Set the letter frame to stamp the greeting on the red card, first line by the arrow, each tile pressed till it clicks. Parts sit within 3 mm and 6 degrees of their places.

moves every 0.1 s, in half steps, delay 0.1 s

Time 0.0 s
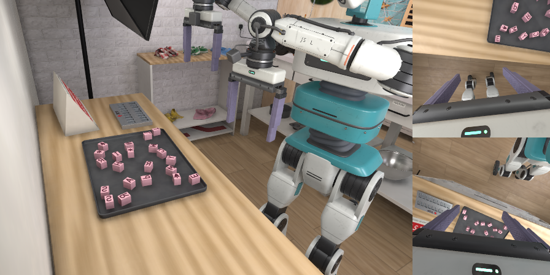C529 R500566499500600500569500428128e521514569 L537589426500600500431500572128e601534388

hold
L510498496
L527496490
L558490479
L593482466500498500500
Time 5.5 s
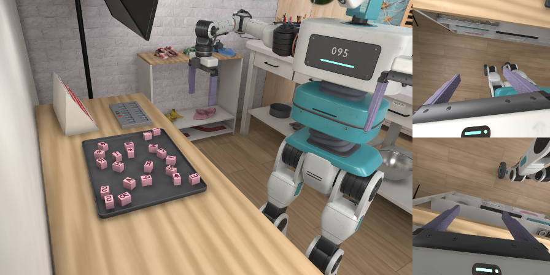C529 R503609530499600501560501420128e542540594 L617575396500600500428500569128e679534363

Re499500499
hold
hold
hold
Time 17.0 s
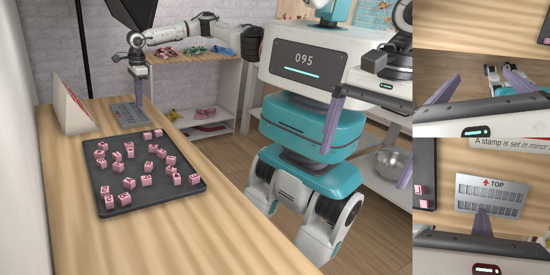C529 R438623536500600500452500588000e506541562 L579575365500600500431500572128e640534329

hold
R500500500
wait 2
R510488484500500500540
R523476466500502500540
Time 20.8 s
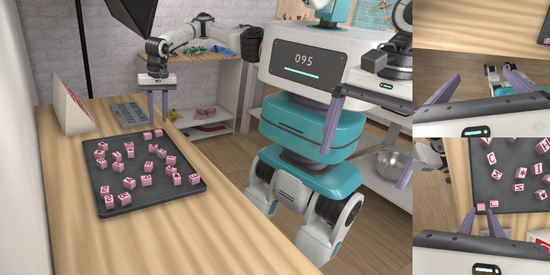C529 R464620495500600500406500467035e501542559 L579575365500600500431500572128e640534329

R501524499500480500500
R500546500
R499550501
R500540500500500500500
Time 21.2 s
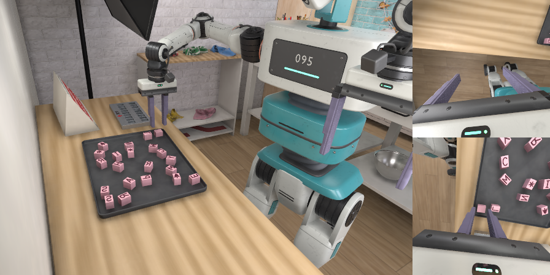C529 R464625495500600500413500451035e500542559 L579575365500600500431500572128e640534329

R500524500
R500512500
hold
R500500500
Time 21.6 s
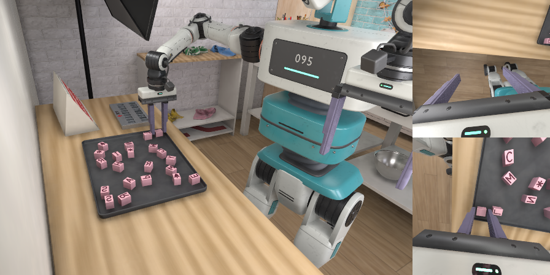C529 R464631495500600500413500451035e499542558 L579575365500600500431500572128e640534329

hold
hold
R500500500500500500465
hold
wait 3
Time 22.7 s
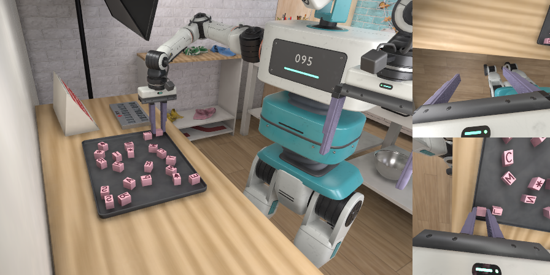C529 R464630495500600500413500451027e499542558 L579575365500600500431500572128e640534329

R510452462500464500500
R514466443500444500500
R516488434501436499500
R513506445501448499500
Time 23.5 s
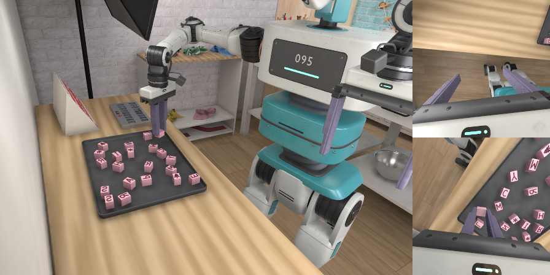C529 R468624480500600500448500414027e490545551 L579575365500600500431500572128e640534329

R500526500
R500534500
R499528501
R500518500
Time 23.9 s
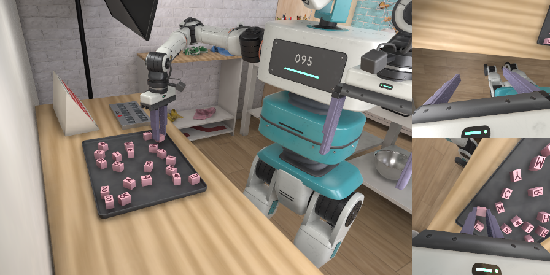C529 R467629480500600500448500414027e489546550 L579575365500600500431500572128e640534329

R500512500
R500506500
R500502500
hold
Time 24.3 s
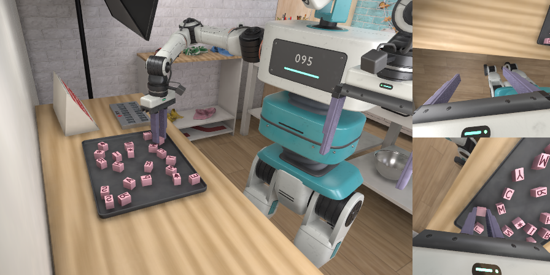C529 R467631480500600500448500414027e489547550 L579575365500600500431500572128e640534329

hold
R500500500500500500510
R500500500500500500508
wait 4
R500494500
R500482500
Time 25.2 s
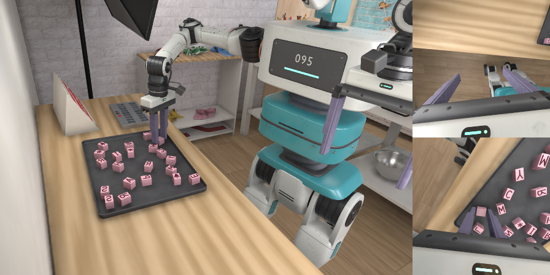C529 R467631480500600500448500414035e489547550 L579575365500600500431500572128e640534329

R500468500
R500458500
R500464500
R500480500
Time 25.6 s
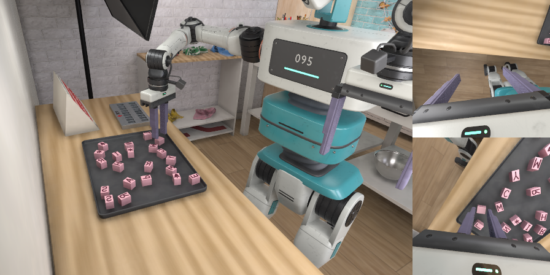C529 R467625480500600500448500414035e490546551 L579575365500600500431500572128e640534329

R500494500
hold
hold
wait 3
R500490500499500496505
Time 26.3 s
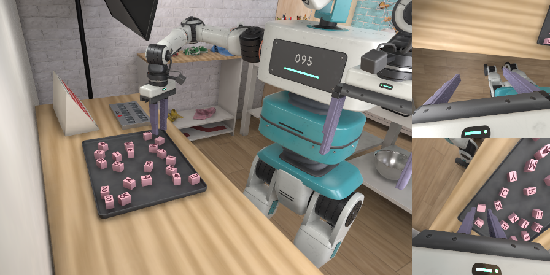C529 R467622480500600500448500414035e490545551 L579575365500600500431500572128e640534329

R499480501494500491500
R499482501490500484500
R499488501486500477500
R496492501483500472500
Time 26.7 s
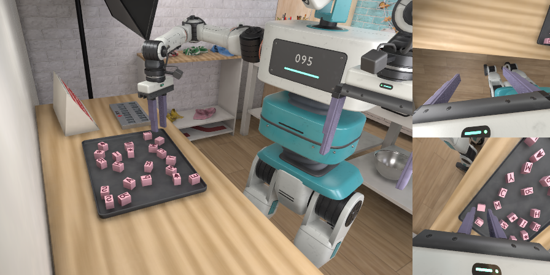C529 R467619480507600496448500414035e491545552 L579575365500600500431500572128e640534329

R494496503480500466500
R494504503479500465500
R494508503480500466500
R494514503480500466500
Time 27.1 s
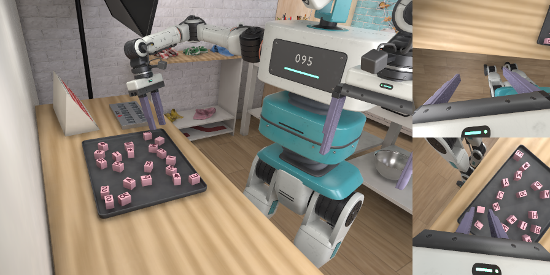C529 R466619480530593482448500414040e491545552 L579575365500600500431500572128e640534329

R494516503480500466500
R496514504482500470500
R496510501485500476500
R497504503490500482500e480508480
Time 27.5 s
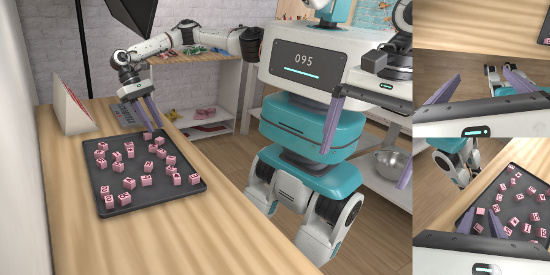C529 R465621481552579468448500414040e487548547 L579575365500600500431500572128e640534329

R499504501492500486500
R503520497496500493500
R510542496
R511544494
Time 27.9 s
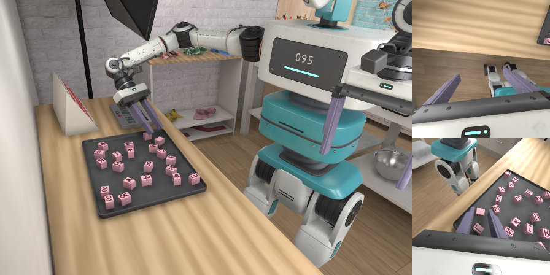C529 R465624481561571463448500414040e484550543 L579575365500600500431500572128e640533329

R510534493
R509520494
R506510497
hold
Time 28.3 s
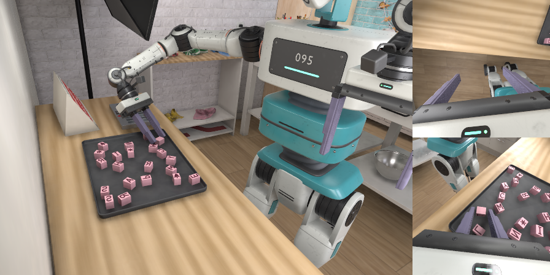C529 R467631480561571464448500414040e483552542 L579575365500600500431500572128e640533329

hold
R500500500
hold
R500500500500500500460
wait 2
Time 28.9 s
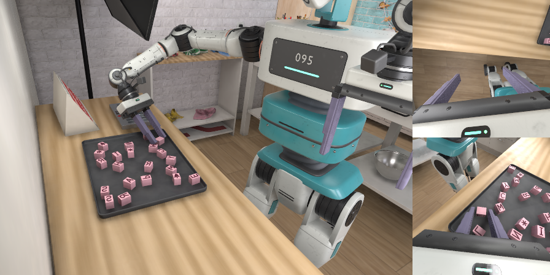C529 R467632480560571464448500414040e483552542 L579575365500600500431500572128e640533329

hold
hold
hold
R500496500
R500480500
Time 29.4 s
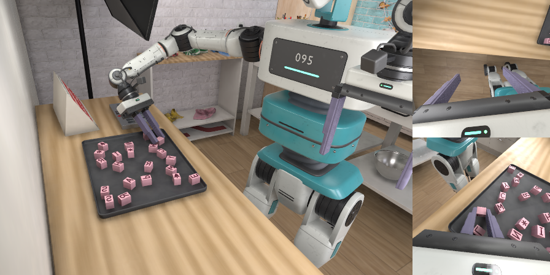C529 R467632480560571464448500414027e483552542 L579575365500600500431500572128e640533329

R500462500
R497450500501500504500
R492446497506500509500
R486456497510500516500
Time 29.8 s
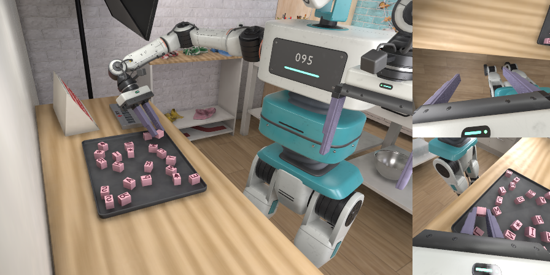C529 R467625480559572464448500414027e485549545 L579575365500600500431500572128e640533329

R479472496513500521500
R475488494515500527500
R472498494520502531500
R469502494521502535500
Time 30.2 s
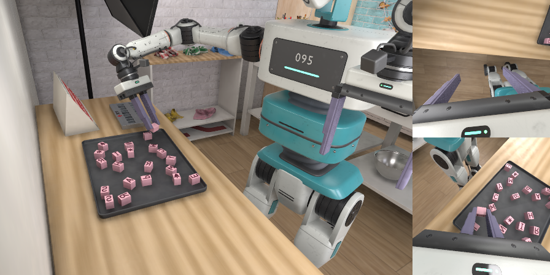C529 R462618479544586473448500415027e486547547 L579575365500600500431500572128e640533329

R468504493520500537500
R468504493521500535500
R467504496521502535500
R467502496521502535500
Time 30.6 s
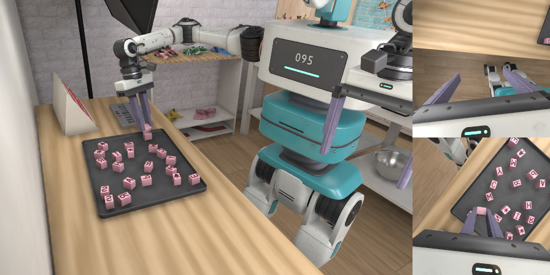C529 R455619477519597488447500415027e486546546 L579575365500600500431500572128e640533329

R467500496521500535500
R467500496522500534500
R467500496521500533500e480500474 Le499500501
R467500496521500535500
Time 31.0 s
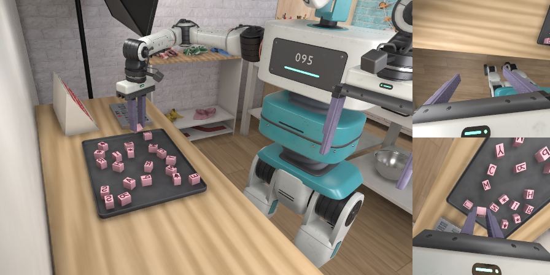C529 R448619476493600505447500415027e483548543 L579575365500600500431500572128e640533329

R467500496521500535500
R470508496522502534500
R469512494522502534500
R469516494521500535500
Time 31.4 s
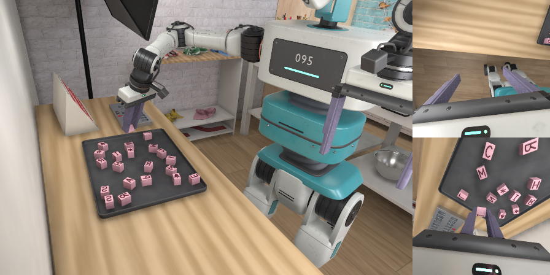C529 R441620476468592521446500416027e478549536 L579575365500600500431500572128e640533329

R470520496520500534500
R473518496518500530500
R476514496517500526500
R483506497513500521500
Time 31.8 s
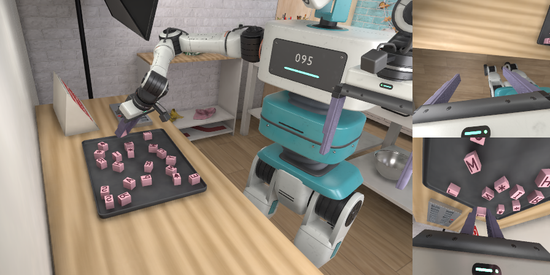C529 R435624475448578534445500416027e473553526 L579575365500600500431500572128e640533329

R489504497510500516500
R493514499
R497530500
R500532500500500500500
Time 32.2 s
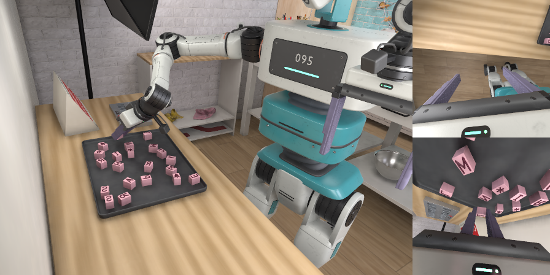C529 R432625474441571539445500416027e471556520 L579575365500600500431500572128e640533329

R500526500
R500516500
R503510500
hold
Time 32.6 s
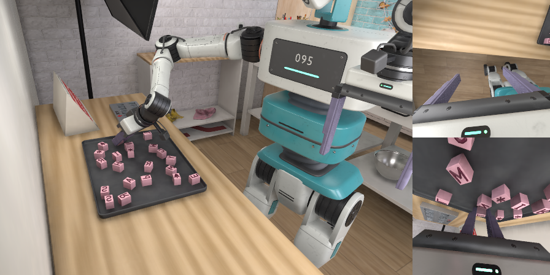C529 R432631474441571539445500416027e471558519 L579575365500600500431500572128e640533329

R500500500
hold
hold
R500500500500500500513
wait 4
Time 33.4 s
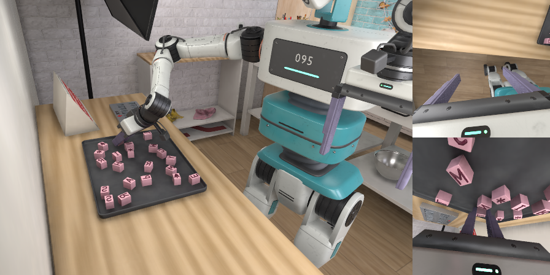C529 R432631474441571539445500416031e471559519 L579575365500600500431500572128e640533329

hold
R501498499
R506490497
R510480493
R514470492
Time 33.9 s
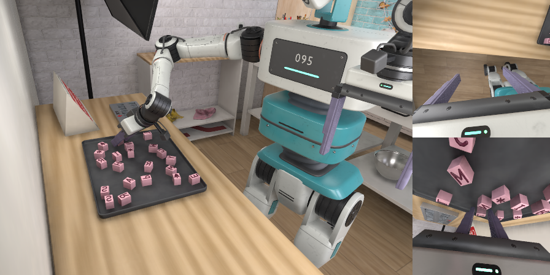C529 R433631474441571539445500416040e471558519 L579575365500600500431500572128e640533329

R514464492499500499500
R507462496494500491500
R499464501490502482500
R494472503483502474500
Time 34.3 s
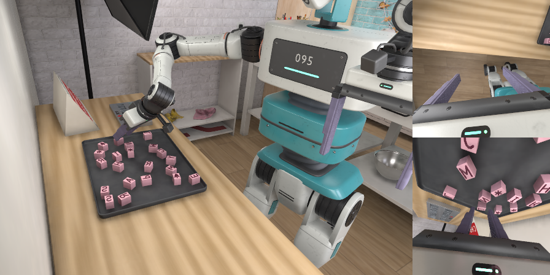C529 R435624472442572538446500416040e471556520 L579575365500600500431500572128e640533329

R494484503482500470500
R494494503480500469500
R494500503480500469500
R494502503479500470500
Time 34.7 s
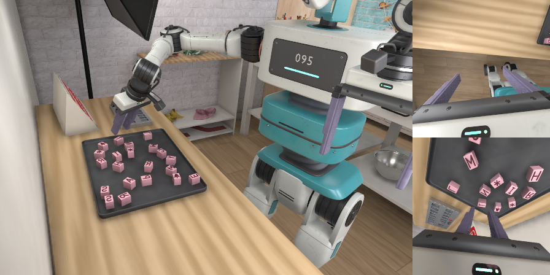C529 R434619473457586528445500416040e474551528 L579575365500600500431500572128e640533329

R494504503479500470500
R494506503480500469500
R494508503480500469500
R496508504482500473500
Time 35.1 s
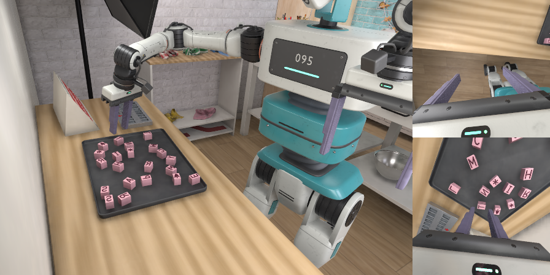C529 R433620473479597514445500416040e477549533 L579575365500600500431500572128e640533329

R497508503485500479500
R499508501492500486500
R499508501496500493500
R500504500499500496500
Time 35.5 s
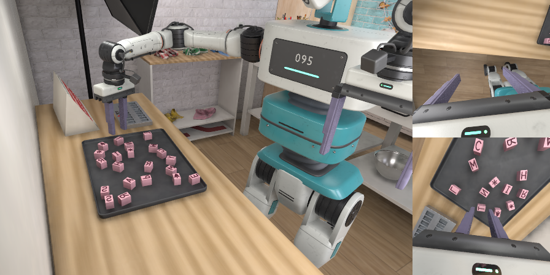C529 R432622474498600501445500416040e477550534 L579575365500600500431500572128e640533329

R500502500
hold
hold
hold
R500524500
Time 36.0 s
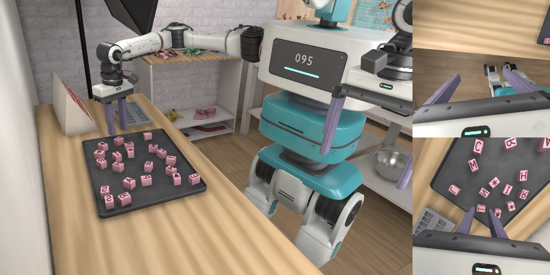C529 R432622474500600500445500416040e477550534 L579575365500600500431500572128e640533329

R500546500
R499542501
R499526501
R500514500
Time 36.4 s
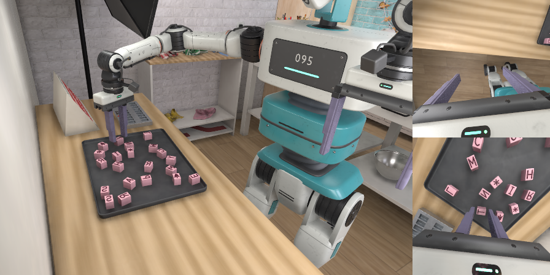C529 R432629474501600500445501416040e477551533 L579575365500600500431500572128e640533329

R500508500499500501460
hold
hold
hold
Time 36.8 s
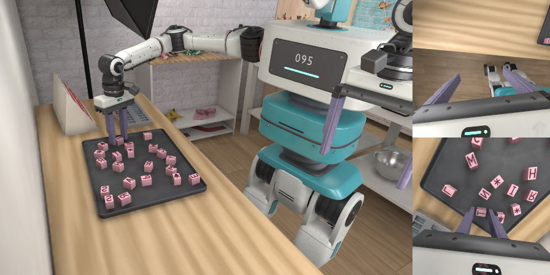C529 R432631474500600500445500416040e477552533 L579575365500600500431500572128e640533329

R500496500
R500480500
R500462500
R501454501500504500500
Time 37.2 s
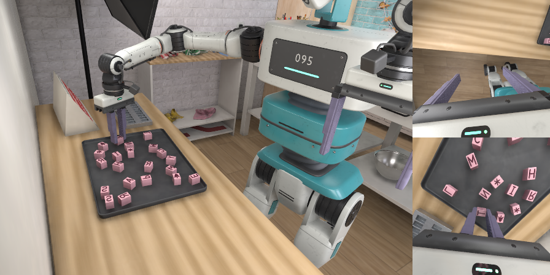C529 R432630474500600500445500416027e477551534 L579575365500600500431500572128e640533329

R501454507501512499500
R501464518501530499500
R503476528500548500500
R504486541500568500500
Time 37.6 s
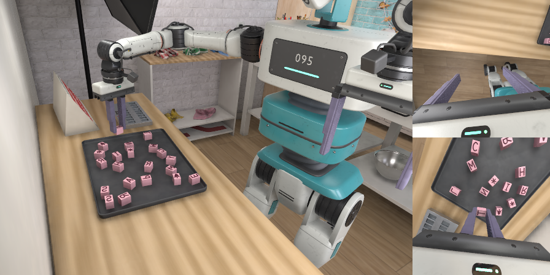C529 R432620476500600500436500423027e478549536 L579575365500600500431500572128e640533329

R504492550500584500500
R504498555500592500500
R504500558500596500500
R504500558500598500500
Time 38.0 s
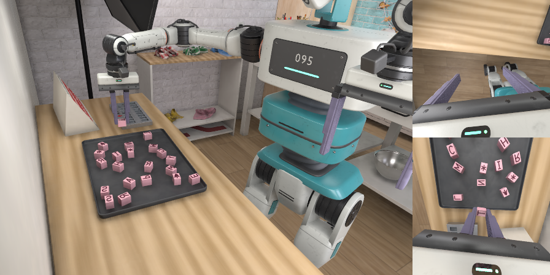C529 R433618486500600500404500473027e483548543 L579575365500600500431500572128e640533329

R504500558500600500500
R505500557500600500500
R505500557500598500500
R504500558500598500500
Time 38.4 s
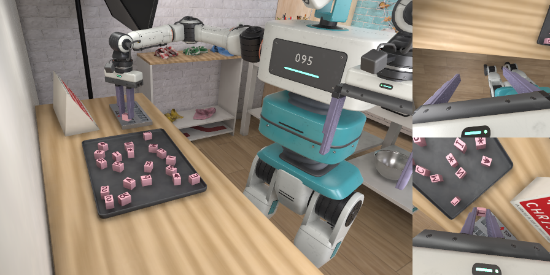C529 R434618499500600500411500546027e490545550 L579575365500600500431500572128e640533329

R504500558500600500500e528496526 Le500498500
R504500558500600500500e528500526
R504500558500598500500
R505500559501598499500
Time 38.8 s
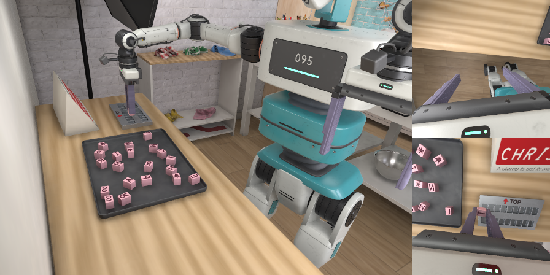C529 R435618512500600500467500594027e496544556 L579575365500600500431500572128e640533329

R504500558500600500500
R504500558500600500500
R504502558500598500500
R503506551500586500500e523498514
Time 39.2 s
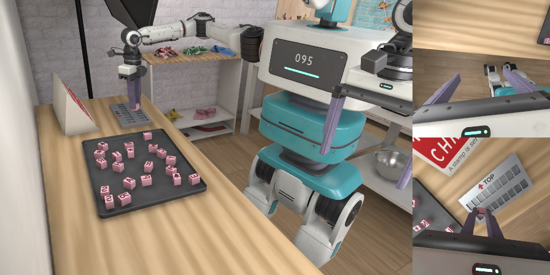C529 R437618525500600500540500592027e502542560 L579575365500600500431500572128e640533330

R503510542501572499500e514502509
R501514530503554500500e507500504
R503518520501536501500e507500504
R503516511500520500500
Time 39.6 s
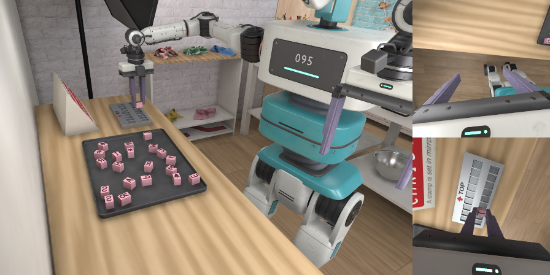C529 R437620534500600500583500556027e506541562 L579575365500600500431500572128e640533330

R500512506500508500500
R499508501500502500500
hold
hold
